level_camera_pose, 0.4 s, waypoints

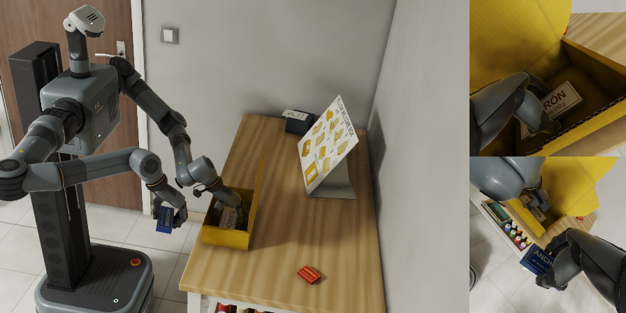R -156 954 1153, -23 97 -2, 97 23 8, 43, tips 17 12 124, 26 72 125, 6 72 124, -15 71 121. L 41 1071 1290, 0 100 -1, -99 0 17, 57, tips 16 -8 124, 27 -82 125, 6 -82 124, -16 -82 121. Base. Camera 1870, 3 53 85, 100 -6 0
R461739538477597498597523508043t500500500i500500500m500500500r500500500 L510768573500600499401500517057t500500500i500500500m500500500r500500500 B500500500

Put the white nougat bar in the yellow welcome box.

R461738538477597498597523507028t501519498i499490498m500494498r500499500 L510768573500600499401500517070t500504500i501492500m500491500r499493500
